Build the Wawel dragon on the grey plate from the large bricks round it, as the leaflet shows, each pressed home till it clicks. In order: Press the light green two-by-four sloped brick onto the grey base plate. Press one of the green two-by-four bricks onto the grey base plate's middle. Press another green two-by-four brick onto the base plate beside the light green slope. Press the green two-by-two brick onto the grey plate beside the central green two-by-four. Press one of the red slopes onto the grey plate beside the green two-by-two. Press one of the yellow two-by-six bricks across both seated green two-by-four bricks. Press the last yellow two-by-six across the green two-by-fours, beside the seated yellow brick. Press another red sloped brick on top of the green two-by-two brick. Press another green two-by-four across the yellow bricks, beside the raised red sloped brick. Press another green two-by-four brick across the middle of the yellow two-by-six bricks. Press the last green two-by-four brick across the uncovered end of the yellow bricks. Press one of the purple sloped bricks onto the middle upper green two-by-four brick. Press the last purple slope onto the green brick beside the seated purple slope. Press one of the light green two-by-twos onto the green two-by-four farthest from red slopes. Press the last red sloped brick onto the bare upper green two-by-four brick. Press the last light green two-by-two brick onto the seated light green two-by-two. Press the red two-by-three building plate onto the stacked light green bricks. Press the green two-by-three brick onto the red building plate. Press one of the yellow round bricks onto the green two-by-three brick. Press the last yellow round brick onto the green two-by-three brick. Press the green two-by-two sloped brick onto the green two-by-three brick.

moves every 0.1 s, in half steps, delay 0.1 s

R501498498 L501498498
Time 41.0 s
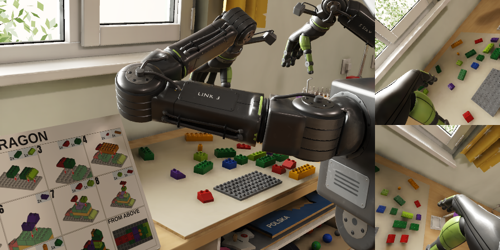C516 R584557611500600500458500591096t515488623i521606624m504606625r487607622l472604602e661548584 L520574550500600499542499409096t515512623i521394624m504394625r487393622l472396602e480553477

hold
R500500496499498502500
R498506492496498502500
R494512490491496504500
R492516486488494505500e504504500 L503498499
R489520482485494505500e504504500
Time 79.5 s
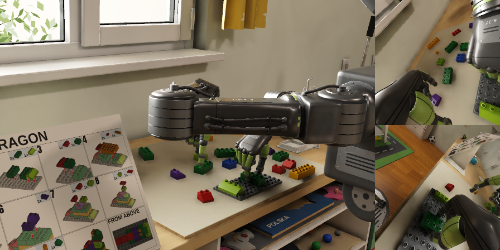C516 R553630573500600501429500430014t515527624i515568625m506545563r490543556l478542551e634592627 L515617570500600501508501400052t515499625i515407625m506456574r490460566l479461560e496561473

R503498500t499500500i500499500
R503490500t500498500i500502500
R502478499t500496500i500504500
R503466500505500496500t500491500i500508500m500499503r500499502l500499501
R507462505511500491500t500491500m500499506r500500504l501498505
R517470517515498484500t500494500r500498506l500499503 L502498499
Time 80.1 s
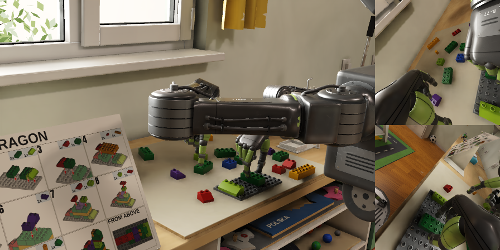C516 R553625574502600503429504430024t515520624i515574625m506544564r490542557l478542552e633590628 L515617570500600501508501400052t515499625i515407625m506456574r490460566l479461560e496561473

R529480528517498480500m500500506r500499503l501498505
R524498522512500487500m500500506r500500502l501499504
R512514508r500500502
R503526500
R502530499r500500502l500500501
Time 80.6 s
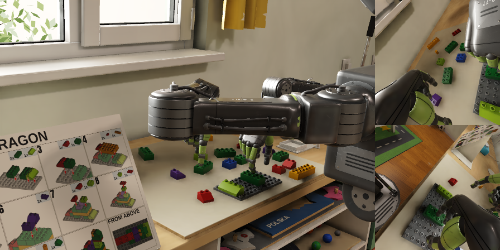C516 R558625578512598513430518431029t515516624i515577625m506543573r490541563l479539558e630584629 L515617570500600501508501400052t515499625i515407625m506456574r490460566l479461560e496561473

R503536500m500500501r500500502l500500501
R505544503
R508540506i499507502e504512499
R511536509i499510502r500499501e500504500
R512520511i499512503
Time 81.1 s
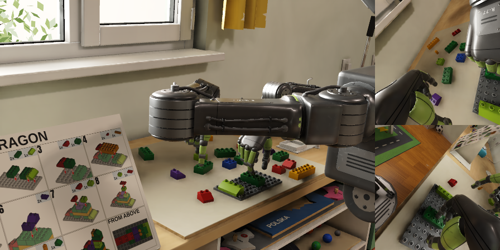C516 R556627577509599511430514430025t515516624i515569623m506543574r490541565l478539559e631586629 L515617570500600501508501400052t515499625i515407625m506456574r490460566l479461560e496562473

R512504511i499514503r500499501
R509504508i500513503
R507506505i500512502
R504508502
hold
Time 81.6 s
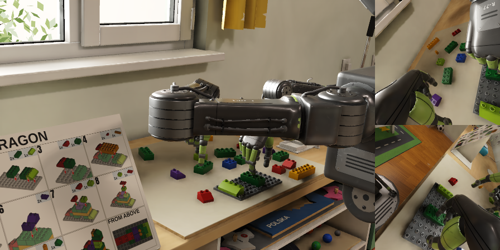C516 R558625579511599512430516430029t515516624i516577626m506543574r490540566l478539559e631585629 L515617570500600501508501400052t515499625i515407625m506456574r490460566l479461560e496562473

R503508500i499509500 L498498501
R503500500 L490494513498498501500
R502490499 L482492528497496505500e499488533
R502478499t500501500i499506499 L469494547498492510500e498490549
R501470502502502499500i500498499 L456500562498490513500e501492568
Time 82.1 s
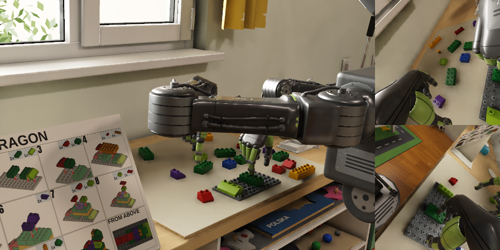C516 R558624579512598512430517430033t515516624i515585626m506543574r490540566l479539559e631584629 L511617574497600499510499400052t515499625i515407625m506456574r490460566l479461560e496561476

R499468511501510502500i500493499 L445506577495488515500
R498470525501522504500i500493500 L437510589494484518500
R498476544499536508500i500495500 L432516596496484520500
R496480556499546511500 L432518596497484521500
R495486565499554511500 L433520591497484521500e533508603
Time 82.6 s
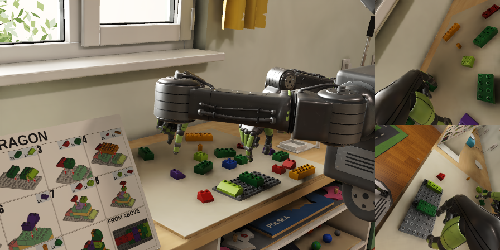C516 R557617586511599510417515446029t515517624i515578626m506543574r490540566l479539559e634580631 L494620597484598493523497403052t515499625i515407625m506456574r490460566l479461560e498561498

R495488568498556513500 L438520585499486520500e541510600
R494492566496556511500 L446518573500488518500
R494494563496554511500 L457520558500490516500
R494498555496546511500 L470518539499494511500
R497502542497536508500 L483516523501496507500
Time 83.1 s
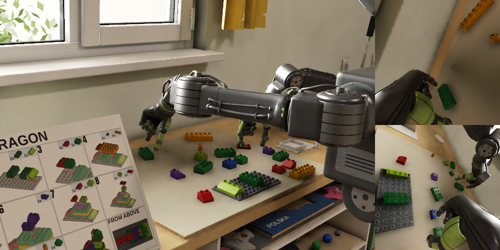C516 R555615603504600503400504493029t515517624i515577626m506543574r490540566l479539559e645581633 L479626616470595488534499406052t515499625i515407625m506456574r490460566l479461560e508564523

R498506528497526505500 L491508508
R497508515498516504500 L497502500
R498504507
hold
R502498499
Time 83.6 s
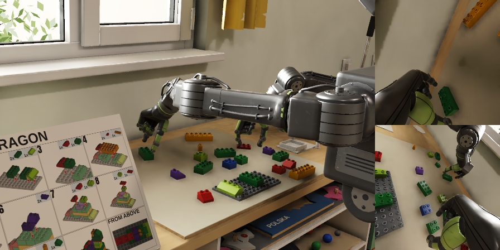C516 R554617609500600500400500509029t515517624i515577626m506543574r490540566l479539559e649583633 L478627618468594488535500406052t515499625i515407625m506456574r490460566l479461560e511566527

hold
hold
hold
R500498497500502500500 L499498498
L497498497
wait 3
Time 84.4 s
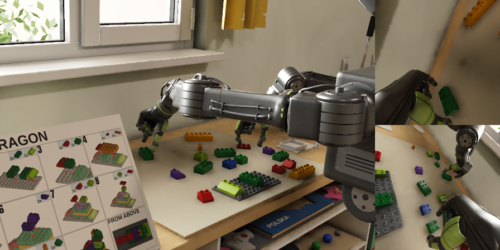C516 R554617609500600500401500510029t515517624i515577626m506543574r490540566l479539559e649583633 L477628618468594488535500406052t515499625i515407625m506456574r490460566l479461560e511567527

L496502498
L492508499
L494516500
L499522498
L502524499
L502520499
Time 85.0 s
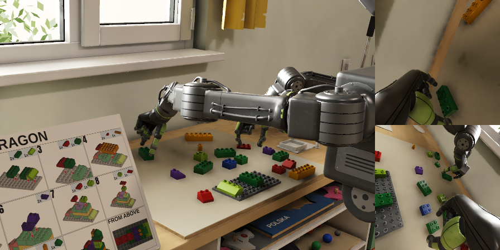C516 R554617609500600500401500510029t515517624i515577626m506543574r490540566l479539559e649583633 L476631619468594488535500406052t515499625i515407625m506456574r490460566l479461560e512569528

L500512497
hold
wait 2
L502498499t500496500i500505500
hold
Lt500496500i500505500
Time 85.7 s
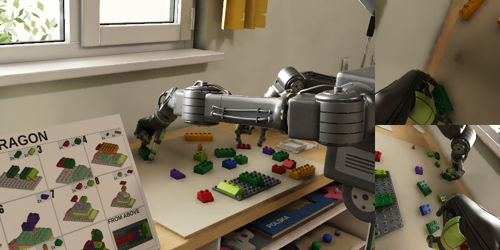C516 R554617609500600500401500510029t515517624i515577626m506543574r490540566l479539559e649583633 L476634619468594488535500406051t515498625i515408625m506456574r490460566l479461560e512571528

Lt500496500i500505500
Lt500496500i500505500
Lt500496500i500505500
Lt500496500i500505500
Lt500498500i500503500
Lt500491500i500509500m500500498r500499498l500500498
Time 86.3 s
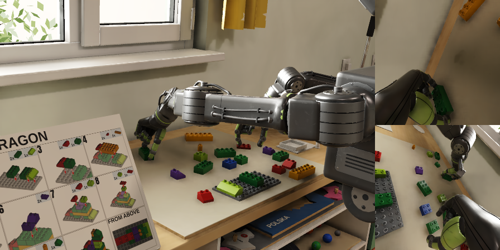C516 R554617609500600500401500510029t515517624i515577626m506543574r490540566l479539559e649583633 L476634619468594488535500406041t515492625i515417625m506456574r490460566l479461560e512571528

L500496497t501485499i501515499m500500497r500500497
Lt501482499i501517498m500500497r500500497l501500497
Lt501481498i501518497m500500497r500500497
Lm500500497r500500497l501500498
L503486495498502501500i502517498m500500497r500500497l500500498
L508476491498508501500m500500497r500500497l500500498
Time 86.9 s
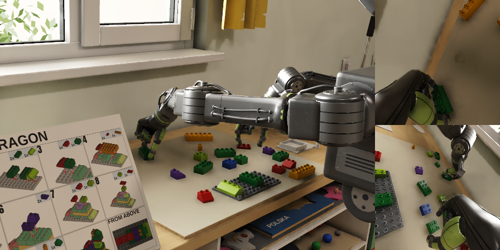C516 R554617609500600500401500510029t515517624i515577626m506543574r490540566l479539559e649583633 L476634619468594488534500406039t515491624i515418625m506456569r490460561l479460556e512570528

L520474480500522500500e473480462
L534480469500538500500i501518498m500500497r500499497l500499498e462480440
L546482455500554500500e456486424
L555482447500564500500m500500497l500499498e458490415
L561484442500570500500e465494419
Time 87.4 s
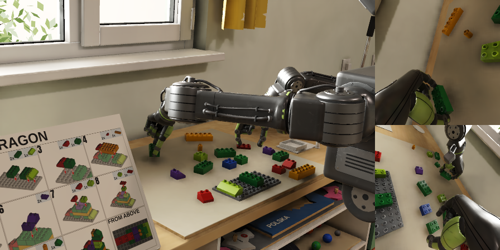C516 R554617609500600500401500510029t515517624i515577626m506543574r490540566l479539559e649582633 L484629612465594499503500400039t515491624i515418625m506456565r490459558l479459553e504566516

L564484440500576500500m500499498r499499499l500499498e473502426
L563484441499576498500e481510435
L563486441499576498500e487516445
L565490441499578498500r500499499e492522454
L565486441500578500500e496522464
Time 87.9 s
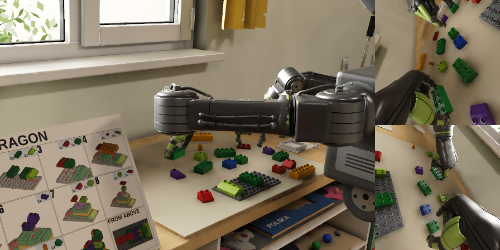C516 R554617609500600500401500510029t515517624i515577626m506543574r490540566l479539559e649582633 L502625596473594522434499425039t515491624i515418625m506455563r490458557l478458551e497568494

L565488441499578498500e498518476
L564488442499578498500e500516487
L562488444499576498500e500510497
L561490445499576498500
L562492444499578498500
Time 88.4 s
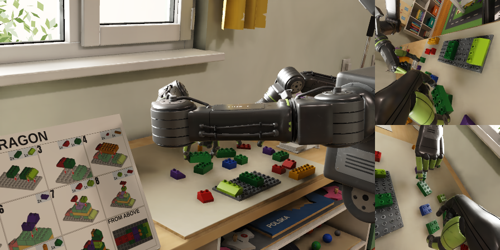C516 R554617609500600500401500510029t515517624i515577626m506543574r490540566l479539559e649583633 L517622582492594534403499478039t515491624i515418625m506455563r490458556l478458551e497571490

L564492445499578498500
L562492447497576500500e504498523
L562494447498574501500e505496530
L556496452498568501500e505498527
L549500458497560500500e506504529
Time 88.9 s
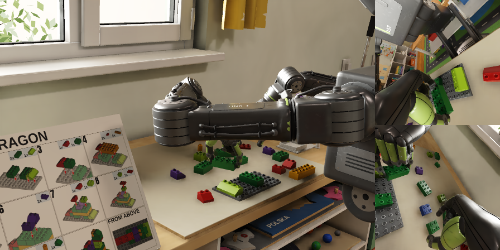C516 R554617609500600500401500510029t515517624i515577626m506543574r490540566l479539559e649582633 L534621568515594531411499545039t515491624i515418625m506455563r490458556l478458551e497571494

L536502469499546498500e505502525
L529506478499532498500
L516510488500518500500
L506516495
L500514497
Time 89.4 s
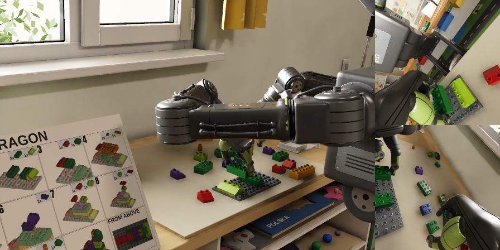C516 R554617609500600500401500510029t515517624i515577626m506543574r490540566l479539559e649583633 L542623562524594525429499571039t515491624i515418625m506455563r490458556l478458551e498572499

L502508499
hold
L502500499
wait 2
L496502495497500500500
L493506492496500498500
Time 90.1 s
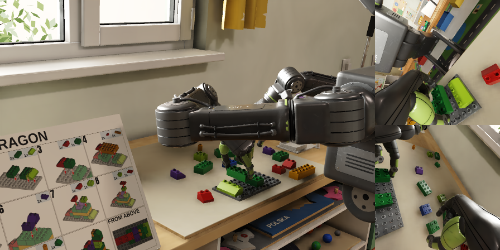C516 R554617609500600500401500510029t515517624i515577626m506543574r490540566l479539559e649582633 L542625562524594525429500571039t515491624i515418625m506455563r490458556l478458551e499573499

L496514493
L499520496
L500520497
L500516497
L500512497
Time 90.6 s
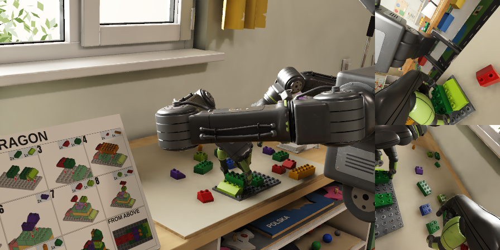C516 R554617609500600500401500510029t515517624i515577626m506543574r490540566l479539559e649582633 L541629560525594523429502571039t515491624i515418625m506455563r490458556l478458551e499576498

L500510500
L500508500
L502506499
L502506499t500482498r500499500
L502506499
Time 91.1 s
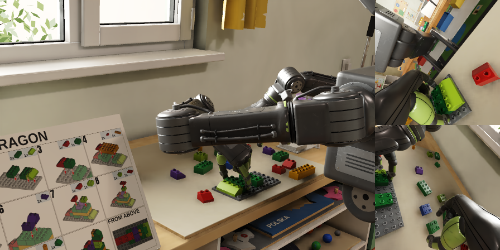C516 R554617609500600500401500510029t515517624i515577626m506543574r490540566l479539559e649582633 L541632560525594523429502571039t515491624i515418625m506455563r490458556l478458551e499577498

hold
L502504499
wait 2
L502502499t500491500i501509500
L502498499t501500500i500501500
L502490499t500502500i500498500
L502478499501500502500t500504500i500496500
L500464500505498506500t500508500i500491500m500501503r500501502l500501501
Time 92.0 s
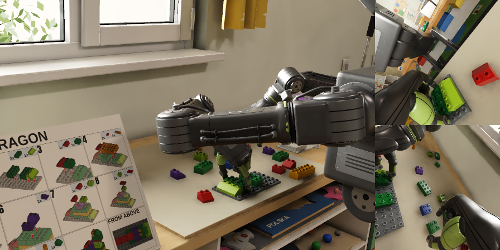C516 R554617609500600500401500510029t515517624i515577626m506543574r490540566l479539559e649583633 L541631560525594523429502571042t515493624i515416625m506455563r490457556l478458551e499577498

L498460501506496510500m500501507r500500504l501503503e493472492
L494470511499496517500t500503500m500502507r500502506l500502505e499468517
L487484522488498523500i500499500m500501507r500501503e508472546
L485492529482500526500t500499500m500500505r500500502l500500502e514474559
L485494529484500527500r500500502l501500502
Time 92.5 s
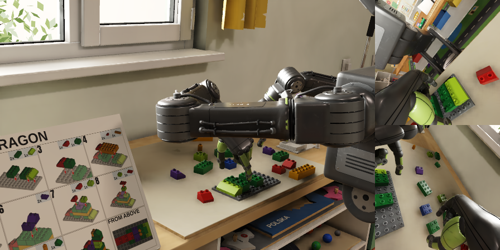C516 R554617609500600500401500510029t515517624i515577626m506543574r490540566l479539559e649583633 L538624563513597522428494569052t514499624i515408625m506457570r490459562l478461555e499571501

L485494526484498527500
L485494523484498524500m500500501r500500502
L492504515490500516500r500500502l500500502
L497518505
L500528497l500500502
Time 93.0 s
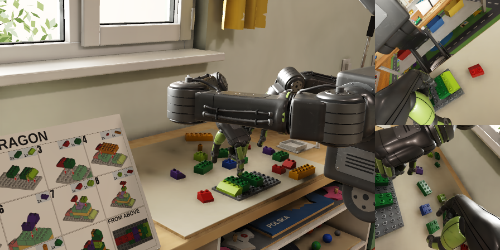C516 R554617609500600500401500510029t515517624i515577626m506543574r490540566l479539559e649583633 L534624569491599508430488570051t514499624i515408625m506457574r490458564l479461558e504566515

L500530497r500501501
L500536497i501499500
L499544498
L499542498
L499538498i501497500
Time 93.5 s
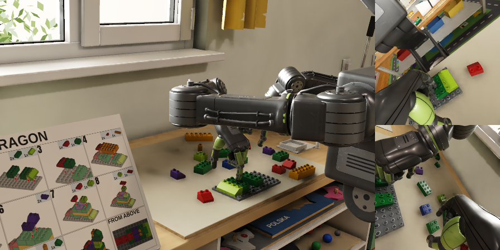C516 R554617609500600500401500510029t515517624i515577626m506543574r490540566l479539559e649582633 L534628569493600507430490571050t515499624i514410625m506457574r490459566l479461559e504569516

L499522498i501496501
L498502501i502496501e497492497
L500486500i502496501e496484495
L500474497e495480494
L502476496
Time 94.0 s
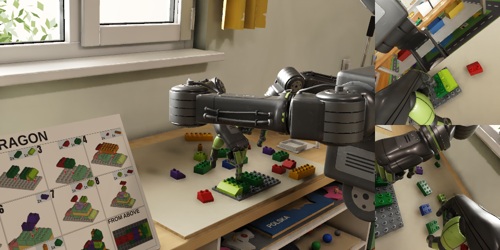C516 R554617609500600500401500510029t515517624i515577626m506543574r490540566l479539559e649582633 L533627570493600507430490570052t515499624i516407626m506457574r490459566l479461559e504568516

Li499501500
Li499502500
hold
hold
hold
R498498501500510500500 L496490493500490500500t501488500i500510500
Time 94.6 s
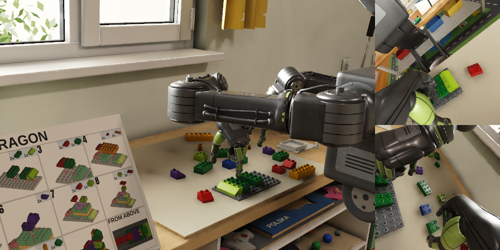C516 R554617609500600500401500510029t515517624i515577626m506543574r490540566l479539559e649583633 L533624569491599509430488570051t514499624i515408626m506457574r490459566l479461559e504566515

R497498505500520500500 L493484485500480497500
R492502509500532500500 L486484478502466496500t501488500i500510500
R489508512502542499500 L480492467502454496500t500501500i500499500
R487516516503552500500e468508493 L475498458500440494500t500493499i500507499m500500499r500500499l500500499e474502417
R487520519503556500500 L471502454502432493500t500498500i500504500m500500501r500500501l501500500e475502400
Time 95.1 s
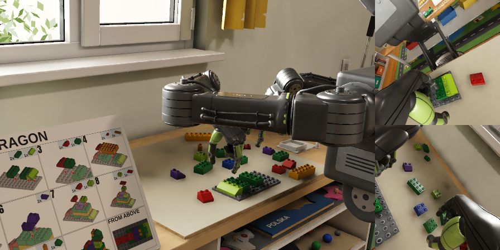C516 R552618611500600500405500532029t515517624i515577626m506543574r490540566l479539559e645584632 L531622565491599507415489551034t516487624i515418626m506457574r490459566l479461559e500566506

R487520516501552502500 L470504452501428492500t500496500r500500501e481506398
R490522513500542500500 L468506451501426492500t500493499i500508499m500500499r499500500e488508394
R495520510500528500500 L470508452501428492500t501482497i502518496m500500497r500500497l500500498e495506393
R497516505500518500500 L473510457498434491500t500501500i500499500m500499500r500501500l499500500e503506405
R500510503 L477512464498444491500m500500501r500500501l500500501e507506423
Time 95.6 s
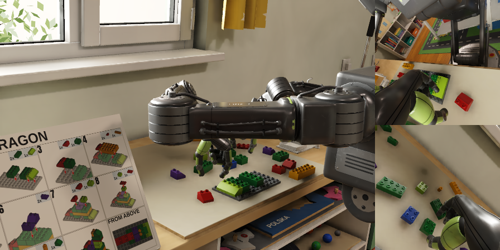C516 R549624616500600500426500568029t515517624i515577626m506543574r490540566l479539559e638588630 L522623553495600503401495488019t516477623i516430624m506457573r490460565l479461559e496567479

R501502502 L481510472498454494500m500500502e508498438
L487514479499468496500
L492510488500480497500
L498506494500490500500
L500502497
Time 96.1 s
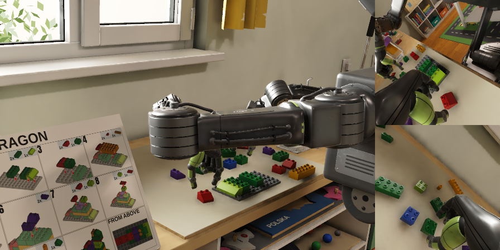C516 R549625616500600500429500570029t515517624i515577626m506543574r490540566l479539559e637589630 L518627546500600500412500452029t515483624i515423626m506457574r490460566l479461560e497568464

L502498499500500500500
hold
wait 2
L503498500
L504498502
hold
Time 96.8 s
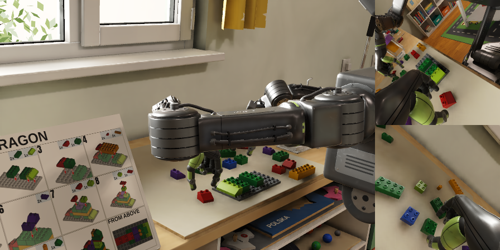C516 R549625616500600500429500570029t515517624i515577626m506543574r490540566l479539559e637589630 L517627545500600500413500450029t515484624i515423626m506457574r490460566l479461560e498568463

L504498502
hold
hold
hold
R503514500t500504500i500494500
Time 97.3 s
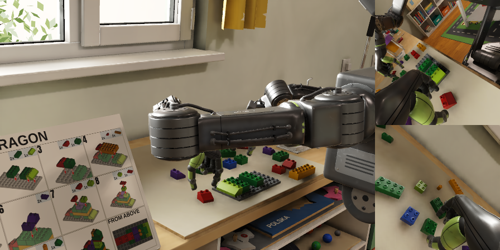C516 R549625616500600500429500570029t515517624i515577626m506543574r490540566l479539559e637589630 L518627546500600500413500451029t515484624i515423626m506457574r490460566l479461560e498568464

R503528500
R503530500t500504500i500494500
R502522499t500504500i500494500
R502512499t500504500i500494500
Rt500504500i500494500
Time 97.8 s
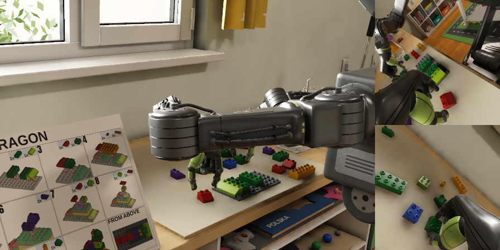C516 R549631616500600500429500570020t515522624i515570626m506543574r490540566l479539559e638591629 L518627546500600500413500451029t515484624i515423626m506457574r490460566l479461560e497568464

Rt500504500i500494500
Rt501503500i501495499
Rt501509498i502489497m500500498r500500498l500500498
Rt502516496i503484495m500500497r500500497l501500497
Rt501518495i502484494m500500497
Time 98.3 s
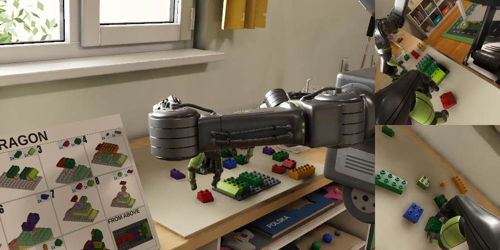C516 R549632616500600500429500570016t515524624i516565626m507543573r490540564l478539558e638592629 L518627546500600500413500451029t515484624i515423626m506457574r490460566l479461560e497568464

Rt501519495i502482494m500500497r500500497l501501497
Rm500500497r500500497
R502488499m500500497l500500498
R503476495m500500497r500500497l500500498
R506466476
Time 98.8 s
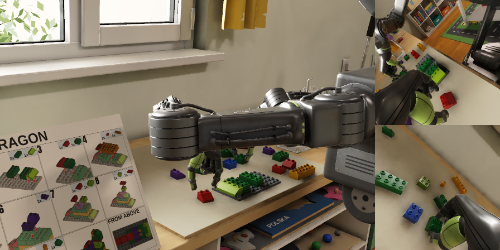C516 R549630616500600500429500570015t515524624i515565625m507544569r490540561l479540555e638591629 L518627546500600500413500451029t515484624i515423626m506457574r490460566l479461560e498568464

R510462457m500500497r500501497l500501498
R515460434500502500500e472488495 L502498499
R519460418m500500497r500501498l500501498
R523464407
R524470403e444490484
